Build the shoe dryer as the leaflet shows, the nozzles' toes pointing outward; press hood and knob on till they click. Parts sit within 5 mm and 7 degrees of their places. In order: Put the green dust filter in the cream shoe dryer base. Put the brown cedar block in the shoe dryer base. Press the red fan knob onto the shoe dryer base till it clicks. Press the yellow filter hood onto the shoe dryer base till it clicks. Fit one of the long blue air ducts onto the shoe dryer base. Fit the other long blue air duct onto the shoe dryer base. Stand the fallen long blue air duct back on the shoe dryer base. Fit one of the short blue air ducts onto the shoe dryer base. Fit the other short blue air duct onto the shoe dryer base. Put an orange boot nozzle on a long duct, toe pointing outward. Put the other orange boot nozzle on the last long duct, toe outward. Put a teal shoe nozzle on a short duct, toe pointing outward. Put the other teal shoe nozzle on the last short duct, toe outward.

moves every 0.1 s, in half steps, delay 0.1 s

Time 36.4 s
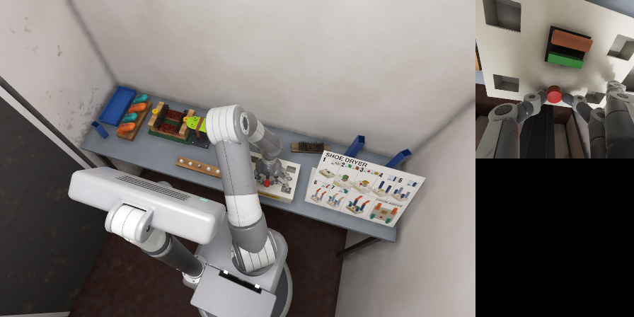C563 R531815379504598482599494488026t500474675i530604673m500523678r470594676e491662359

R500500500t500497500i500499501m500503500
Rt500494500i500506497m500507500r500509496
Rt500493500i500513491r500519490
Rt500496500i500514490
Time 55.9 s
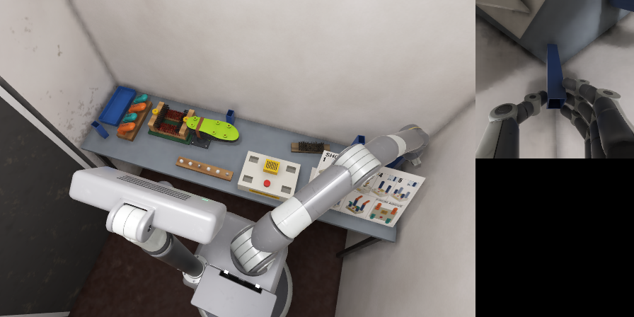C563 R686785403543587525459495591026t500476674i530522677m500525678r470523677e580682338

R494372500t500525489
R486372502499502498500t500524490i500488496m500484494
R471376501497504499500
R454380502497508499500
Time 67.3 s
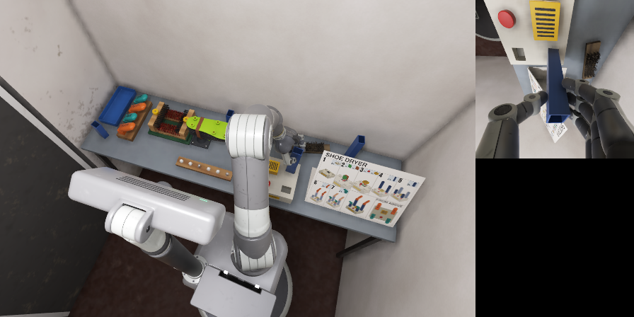C563 R559780397548587494528492596030t500475674i530522677m500529678r470526678e504645340

Rt500492501i500508501m500505500r500506500
R500498500i500507501m500502500r500504500
hold
Rt500497501
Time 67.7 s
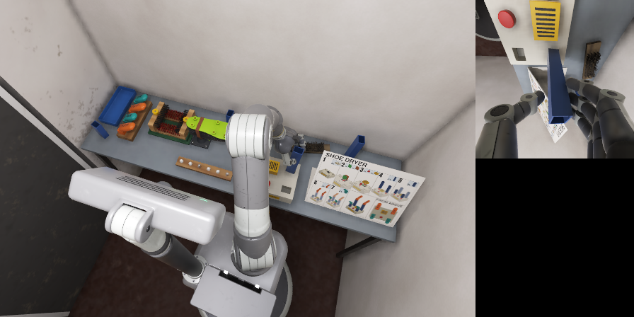C563 R559780397548587493528492596041t500468675i530530678m500533679r470532678e504645341

R500492500i500502500
R500474500
R502462499
R502458499
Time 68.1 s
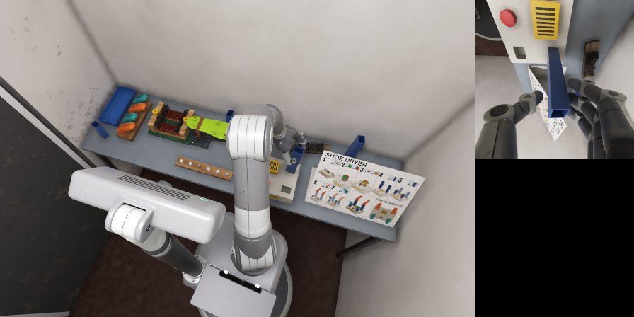C563 R559776397548587494528492596043t500466676i530532678m500532679r470532678e505644339

R500468500
R500484500500500500500
R500498500
hold
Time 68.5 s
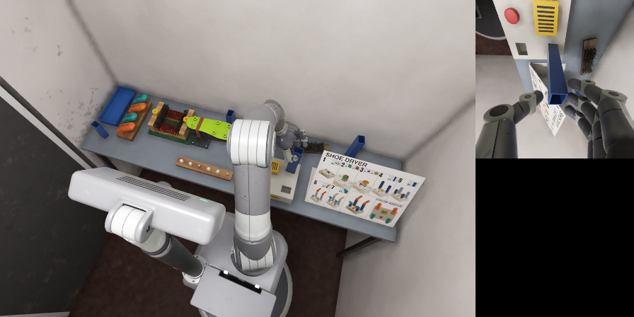C563 R559771397548587494528492596043t500466676i530532678m500532679r470532678e505641334

hold
Rt500498501i500504501m500502500r500504501
Rt500485505i500525504m500515504r500524504
Rt500464505i500557499m500535504r500550501
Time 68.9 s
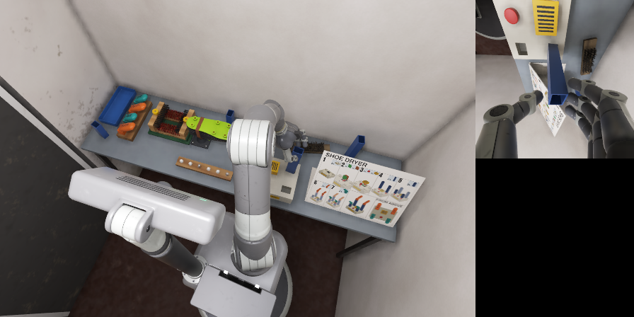C563 R559771397548587494528492596046t500465676i530535679m500534679r470535679e505641334

Rt500451501i500572487m500547500r500577483
Rt500457496i500557481m500542495r500567475
Ri500537480m500525495
Rt500486496i500519487r500517488
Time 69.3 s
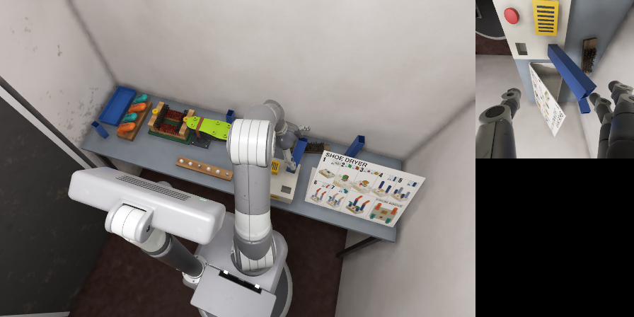C563 R559771397548587494528492596144t500417679i530610668m500584680r470615665e505641334

Ri500510492
hold
Ri500501499
Ri500504496
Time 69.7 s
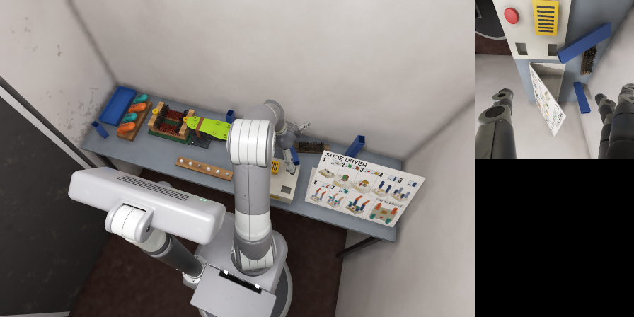C563 R559771397548587494528492596152t500408676i530621660m500590678r470625657e505641334

R500492500500496500500t500506500i500504497m500494500
R504470501501490502500t500512500m500488500
R513446502501480504500t500510499m500489500
R535432505501462508500t500509498m500490499
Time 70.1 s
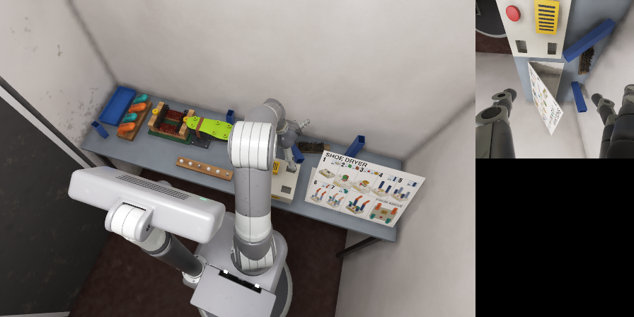C563 R560766398548588497522492597141t500416677i530624658m500580679r470625657e506640331

R556436511499448511500t500507499m500490499
R568460515499448511500t500507500m500489500
R570484519499454509500t500507500m500488500
R570496521498456507500t500507500m500488500
